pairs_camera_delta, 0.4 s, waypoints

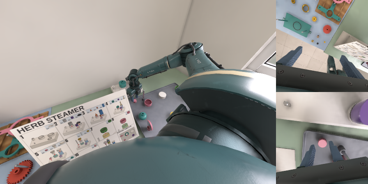R -25 48 694, -1 70 72, 64 -55 54, 40. L -547 122 80, 0 70 72, 73 -49 48, 110. Base. Head -43 46. Camera 577, 0 -70 -72

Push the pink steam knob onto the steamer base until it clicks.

R: position x=+1 y=+17 z=+19 rotation rx=+0.0 ry=+0.3 rz=+0.5 | L: position x=+0 y=+0 z=+0 | base forward=+0 left=+0 turn_left=+0.0
